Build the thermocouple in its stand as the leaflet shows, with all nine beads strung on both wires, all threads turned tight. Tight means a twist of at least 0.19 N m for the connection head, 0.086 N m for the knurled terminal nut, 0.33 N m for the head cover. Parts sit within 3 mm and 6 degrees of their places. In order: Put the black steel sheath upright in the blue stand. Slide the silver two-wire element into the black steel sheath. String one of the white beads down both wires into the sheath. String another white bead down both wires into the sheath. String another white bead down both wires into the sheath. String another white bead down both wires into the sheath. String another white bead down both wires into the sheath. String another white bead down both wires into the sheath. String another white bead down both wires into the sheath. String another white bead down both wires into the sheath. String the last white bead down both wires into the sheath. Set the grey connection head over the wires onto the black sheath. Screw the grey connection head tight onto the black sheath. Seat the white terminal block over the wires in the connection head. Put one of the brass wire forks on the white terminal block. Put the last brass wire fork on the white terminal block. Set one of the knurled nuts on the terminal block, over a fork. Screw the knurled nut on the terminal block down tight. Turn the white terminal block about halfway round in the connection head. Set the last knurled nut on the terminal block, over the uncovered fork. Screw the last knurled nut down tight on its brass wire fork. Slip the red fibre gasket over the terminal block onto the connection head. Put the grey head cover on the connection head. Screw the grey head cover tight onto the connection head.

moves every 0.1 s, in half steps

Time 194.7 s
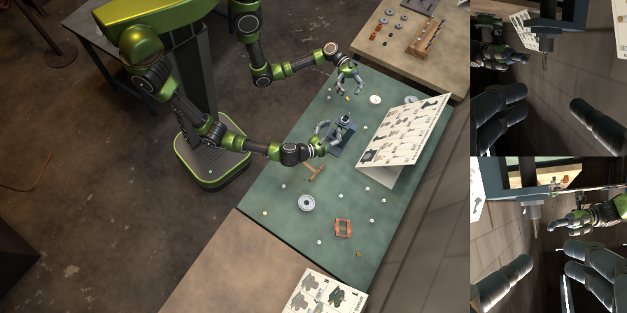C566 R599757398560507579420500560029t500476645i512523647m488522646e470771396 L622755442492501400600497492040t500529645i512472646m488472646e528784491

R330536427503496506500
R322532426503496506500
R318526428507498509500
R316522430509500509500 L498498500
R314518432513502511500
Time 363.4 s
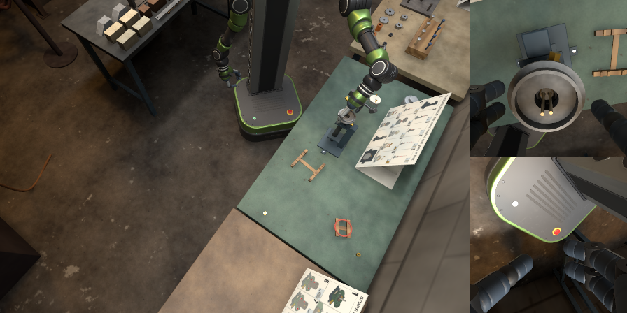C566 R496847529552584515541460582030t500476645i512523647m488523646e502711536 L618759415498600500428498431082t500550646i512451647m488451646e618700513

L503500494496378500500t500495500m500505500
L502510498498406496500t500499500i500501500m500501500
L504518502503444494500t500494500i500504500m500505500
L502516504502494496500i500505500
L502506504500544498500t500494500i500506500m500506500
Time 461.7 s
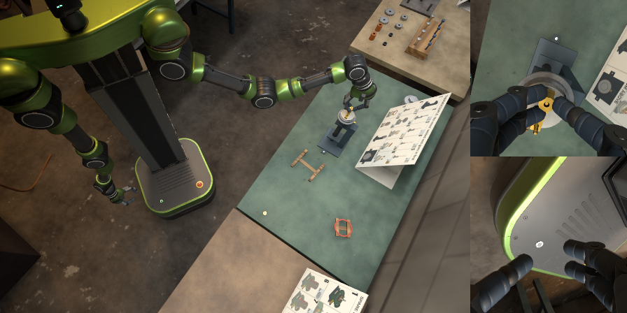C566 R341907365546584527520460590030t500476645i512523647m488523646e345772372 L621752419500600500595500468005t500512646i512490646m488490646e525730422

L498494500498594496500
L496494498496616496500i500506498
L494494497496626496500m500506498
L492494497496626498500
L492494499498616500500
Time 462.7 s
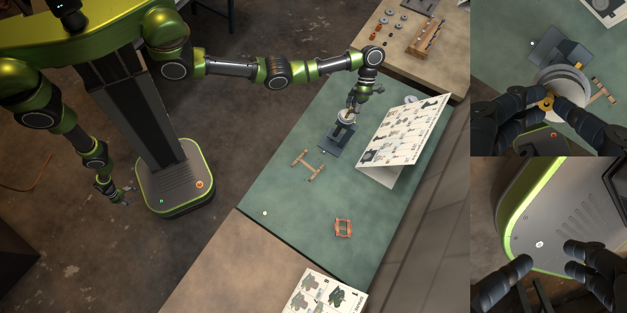C566 R341907365546584527520460590030t500476645i512523647m488523646e345772372 L620752419500600500497500400006t500513645i512489646m488490646e535707428

L496500502500462500500t500503500i500496500m500496500
L498498500498426500500t500503500i500496500m500496500
L498496498496396500500
L500494496494374497500
L502494496496368496500
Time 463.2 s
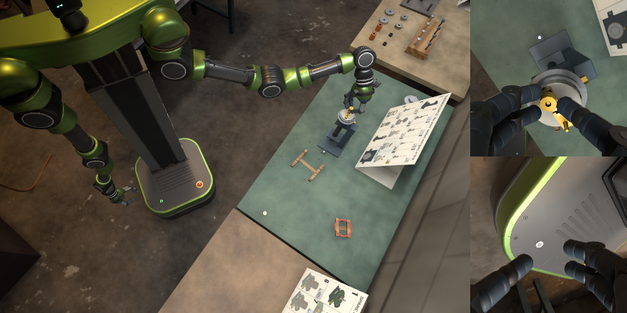C566 R341907365546584527520460590030t500476645i512523647m488523646e345772372 L620752419500600499548499412014t500517646i512485646m488486646e529721427

L504496500498374498500m500499500
L504498502500390498500t500496500i500504500m500503500
L500498502502416500500t500495500m500504500
L498500504502444502500t500495500i500505500
L496500504502470502500t500495500i500499500m500505500
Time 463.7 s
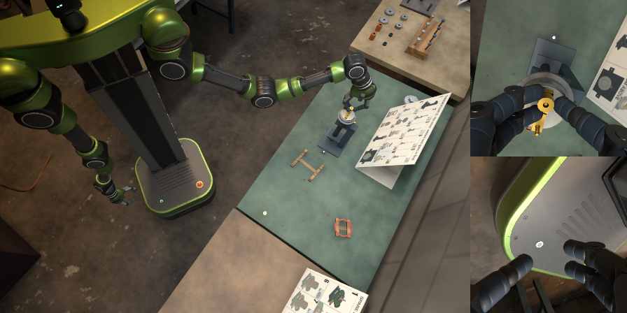C566 R341907365546584527520460590030t500476645i512523647m488523646e345772372 L621752419501600499594499467008t500513646i512488647m488488647e524730423

L496500502502490502500t500497499i500501500m500501500
L496500500502510500500t500494497i500503498m500503498
L496500502500532500500t500492495i500507497m500505497
L496498500500564498500t500492496
L496496500498594496500t500492497
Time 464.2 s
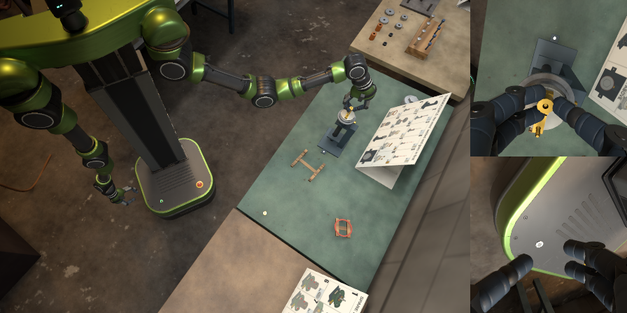C566 R341907365546584527520460590030t500476645i512523647m488523646e345772372 L621753419500600500590500457005t500512645i512489646m488490646e525729423

L496494498496616496500
L494494497496626496500
L492494497496626498500
L490494499498616500500
L490494501498594502500
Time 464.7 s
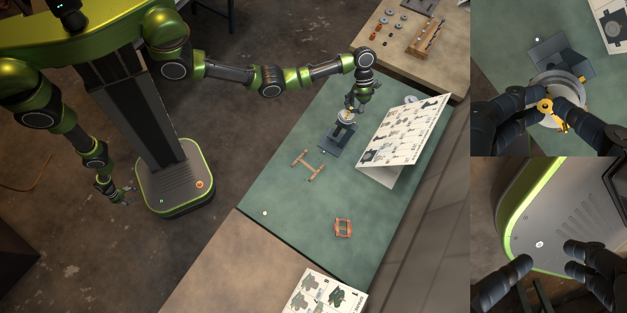C566 R341907365546584527520460590030t500476645i512523647m488523646e345772372 L621753419501600499535499406005t500511645i512489646m488490646e531717428

L492496501500570502500
L494496503502542502500t500496498i500503499m500502499
L496496504502516500500t500501499i500499500m500498500
L496496504502488500500t500505501i500496501m500495501
L498496502500462500500t500505501i500495501m500494501
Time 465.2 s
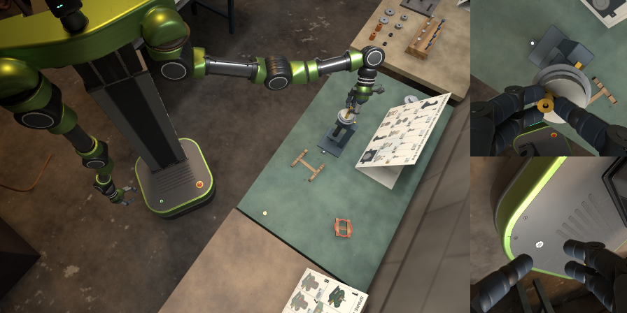C566 R341907365546584527520460590030t500476645i512523647m488523646e345772372 L620753419500600500499500400009t500514645i512487646m488488646e535708428

L498496500498426500500t500505501
L498496496496396498500t500502500m500498500
L500496496494376497500i500499500
L502494496496368498500
L504496500498374498500
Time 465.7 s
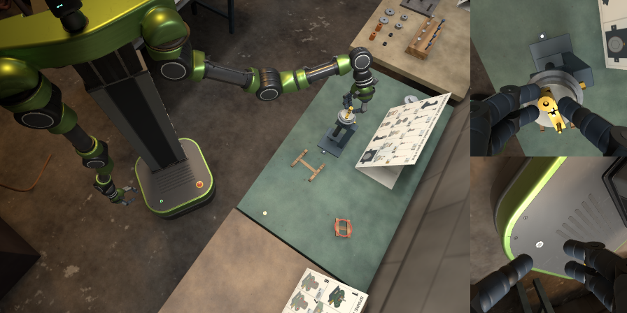C566 R341907365546584527520460590030t500476645i512523647m488523646e345772372 L621752419500600498564499423016t500517645i512484647m488484646e528725426

L504498502500388498500t500496500i500505500m500504500
L500500504502418500500t500495500
L496500504502446502500t500495500i500505500m500504500
L496500504502470502500t500495500i500501500m500505500
L496500502502488502500t500497500i500499500
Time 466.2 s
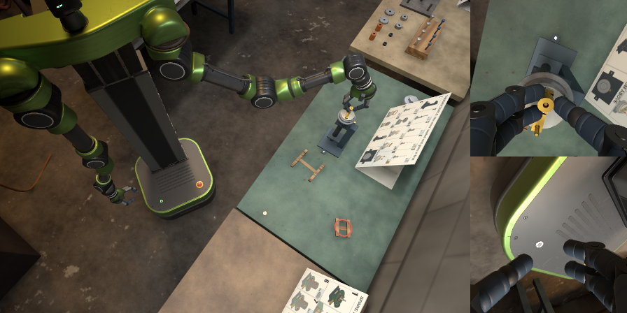C566 R341907365546584527520460590030t500476645i512523647m488523646e345772372 L621753419500600499595500470008t500513646i512488647m488488647e524730422

L496500500502510500500t500498499i500502499m500500499
L496500500500532500500t500496497i500505498m500502498
L496498500500564498500t500494497i500507498m500503498
L498496500498594496500i500506498
L496494498496616496500
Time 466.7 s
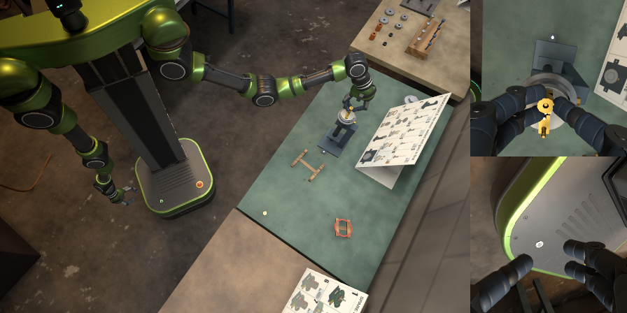C566 R341907365546584527520460590030t500476645i512523647m488523646e345772372 L621753419500600500587500451005t500512645i512489646m488489646e526728424

L496492498496626496500t500494498m500503499
L492494497496624498500t500493498m500504499
L492494499498616500500t500493497i500506498m500505499
L492496501498594500500t500493497
L492496501500568502500t500495498i500505498m500503499
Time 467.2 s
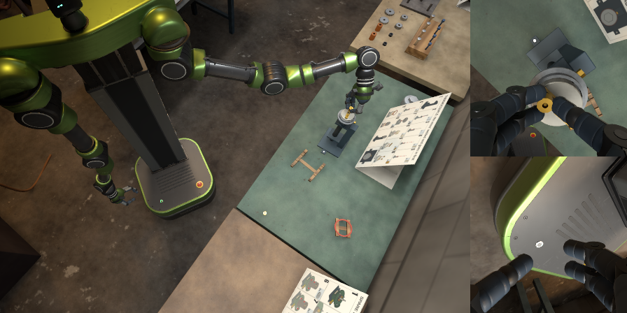C566 R341907365546584527520460590030t500476645i512523647m488523646e345772372 L620753419500600499514499401005t500511645i512489646m488489646e533713428

L494496503502540500500t500498499i500502499m500501499
L496496504502516500500t500501500i500499500m500499500
L498496504502490500500t500502500i500498500m500498500
L498496502500464500500t500503500i500497500m500496500
L498496500498426500500i500497500
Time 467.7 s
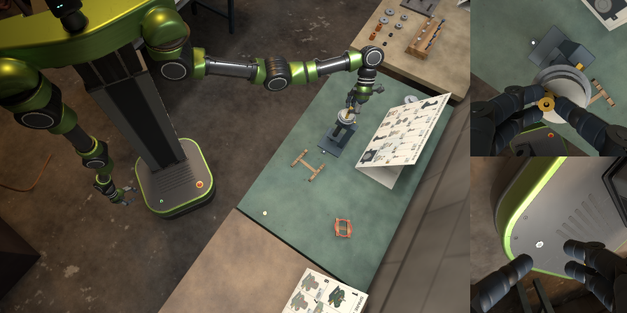C566 R341907365546584527520460590030t500476645i512523647m488523646e345772372 L620753419500600500505500400009t500514645i512487646m488487646e534710428

L498496498496394500500t500502500m500498500
L500494496494374497500t500501500
L502494496496368498500
L502496500498376498500t500501500
L502498502500390498500t500497500i500504500m500503500
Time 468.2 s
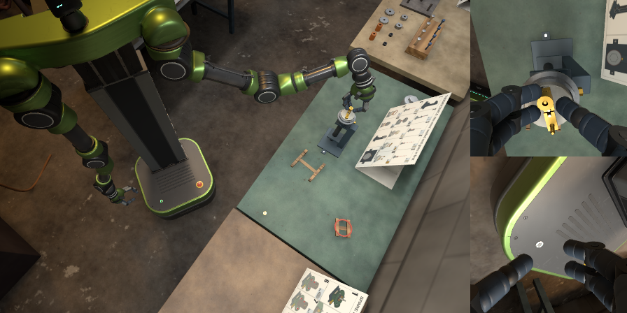C566 R341907365546584527520460590030t500476645i512523647m488523646e345772372 L621752419500600498571499430013t500516645i512485647m488486646e526727425

L500500504502418500500t500496500i500505500
L498500504502444502500i500505500m500504500
L496500502502470502500t500496501i500499500m500504501
L496500502502486502500t500498499i500501499m500501500
Lt500495497i500504498m500502498
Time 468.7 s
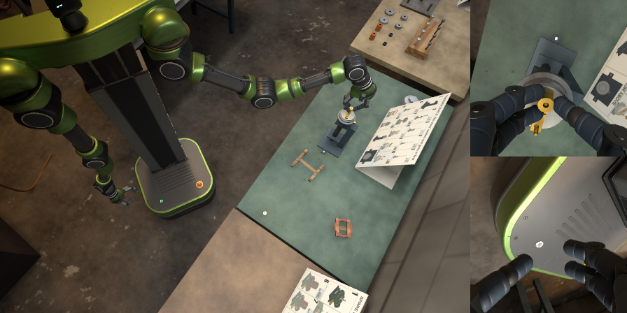C566 R341907365546584527520460590030t500476645i512523647m488523646e345772372 L621752419500600499596500471008t500513646i512488647m488488647e524730422

L496500502t500492496i500507497m500504497
hold
Li500506498
Lm500504499
hold
L496498500500508498500
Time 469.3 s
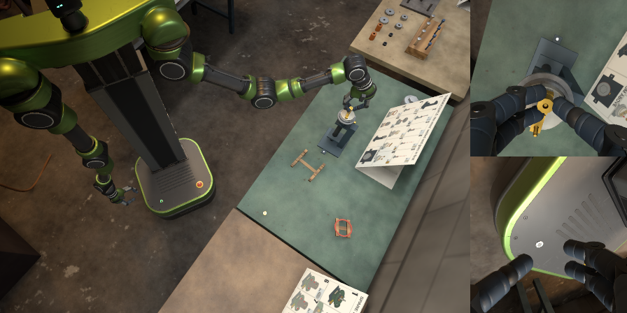C566 R341907365546584527520460590030t500476645i512523647m488523646e345772372 L621753419500600500596500472005t500511645i512489646m488489646e525730422

L496496500500522498500
L496496500500548498500
L498494500498578496500
L496494498498602496500
L496494498496618496500
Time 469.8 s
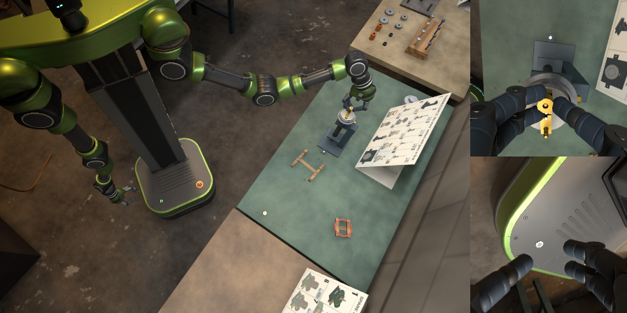C566 R341907365546584527520460590030t500476645i512523647m488523646e345772372 L621753419501600500579499438005t500511645i512489646m488489646e526728425

L494494497496622498500
L492494497498618498500
L492496499498602500500
L492496501500580500500
L494498503502552502500t500497499i500503499m500502499
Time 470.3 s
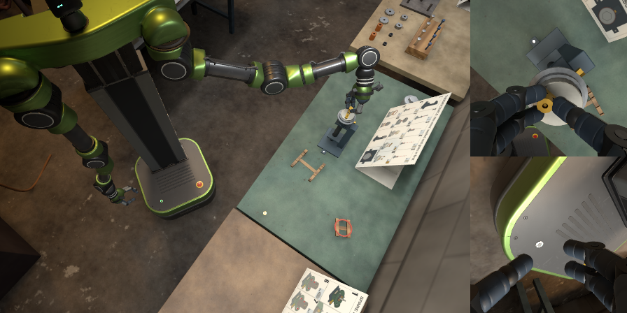C566 R341907365546584527520460590030t500476645i512523647m488523646e345772372 L620753419501600499517499402005t500511645i512489646m488489646e533713428

L496498504502528500500t500501500i500501500m500501500
L496496504502502500500t500502500i500498500m500498500
L496496502500478500500t500503500i500497500m500497500
L496496500500446500500m500497500
L498494498496412500500
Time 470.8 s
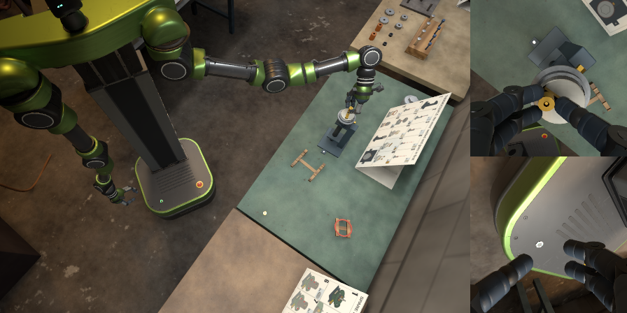C566 R341907365546584527520460590030t500476645i512523647m488523646e345772372 L620752419500600500513500401011t500515645i512487646m488487646e533713428

L500494498496386498500
L502494498494374497500t500501500i500499500m500499500
L502496500496376498500i500499500
L502498502498384498500t500501500i500499500
L500498502500404500500t500496500i500504500m500504500
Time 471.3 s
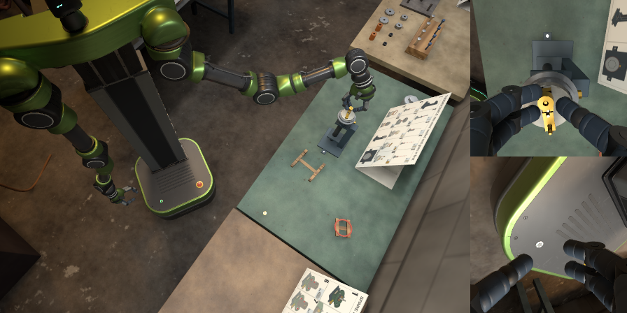C566 R341907365546584527520460590030t500476645i512523647m488523646e345772372 L621752419501600498578498437013t500516645i512485646m488485646e525728425

L498500502502432500500
L496500502502460502500
L496502502502480502500t500496500i500499500m500504500
L496502502502500502500t500498499i500501499m500501499
L496500502502518500500t500495498i500504499m500502499
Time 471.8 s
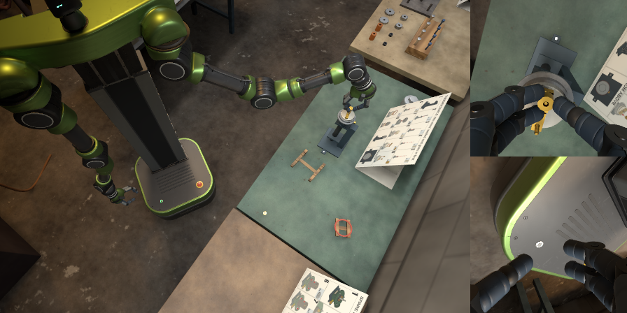C566 R341907365546584527520460590030t500476645i512523647m488523646e345772372 L621752419500600500596499471007t500512646i512487646m488489646e524730422

L496498502500546498500t500492496i500507498m500504498
L496496500500578498500
L496496498498604496500m500504499
L496494498498620496500
L494494497496624498500
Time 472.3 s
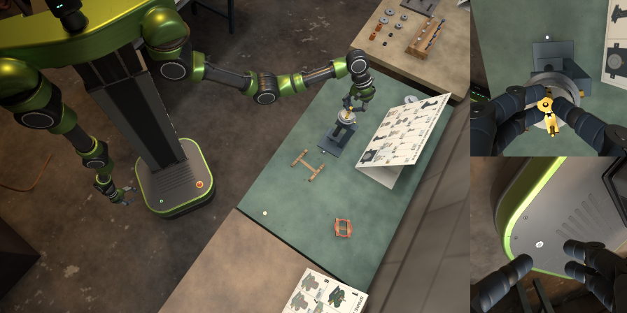C566 R341907365546584527520460590030t500476645i512523647m488523646e345772372 L621753419501600500573499432005t500511644i512489646m488490646e527726426

L492494499496618498500
L492496499498602500500
L492496501500580500500
L494496501502554502500t500497499i500503499m500502499
L496496504t500501500i500501500m500500501
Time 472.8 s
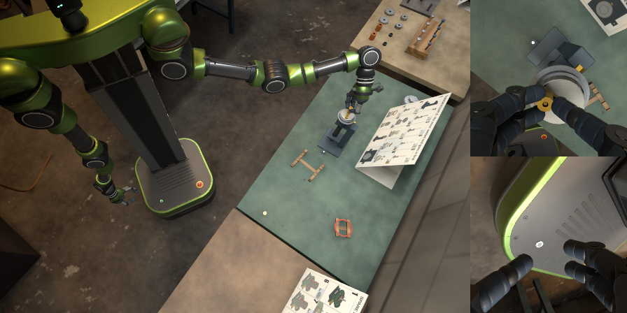C566 R341907365546584527520460590030t500476645i512523647m488523646e345772372 L620753419501600499505499400005t500511644i512489646m488490646e534712428

L496496504502502502500t500502500i500498500m500498500
L496496502500478500500t500503500i500497500m500497500
L498496500500446500500
L498496498496412498500
L500496496496386498500i500499500
